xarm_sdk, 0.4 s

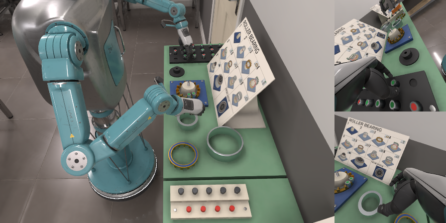R 419 -225 976, 0 42 -91, 100 0 0, 42, tips 15 7 124, 15 86 125, 7 44 74. L 429 263 888, -1 1 -100, -50 87 1, 19, tips 15 -23 125, 15 -70 125, 7 -43 74. Base. Camera 357 -808 1637, -3 67 -75, 100 0 -4
right.set_servo_cartesian([419.1, -225.2, 975.6, 179.9, -25.1, 90.2])
right.set_gripper_position(375)
right.move_thumb(14.8, 7.3, 124.3)
right.move_index(14.8, 85.7, 125.3)
right.move_middle(6.6, 43.7, 74.2)
left.set_servo_cartesian([429.0, 262.8, 888.4, 179.5, -0.1, -150.2])
left.set_gripper_position(170)
left.move_thumb(15.3, -22.8, 124.7)
left.move_index(15.1, -70.5, 125.4)
left.move_middle(6.6, -43.4, 73.8)
base.move(0.0, 0.0, 0.0)

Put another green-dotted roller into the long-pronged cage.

right.set_servo_cartesian([419.0, -225.2, 975.7, 179.8, -25.1, 90.2])
right.move_thumb(14.8, 7.4, 124.3)
right.move_index(14.7, 85.9, 125.3)
right.move_middle(6.6, 43.9, 73.7)
left.set_servo_cartesian([429.1, 263.4, 885.6, 179.5, 0.0, -150.2])
left.set_gripper_position(118)
left.move_thumb(15.3, -27.8, 124.7)
left.move_index(15.1, -66.4, 125.5)
left.move_middle(6.5, -43.5, 74.0)
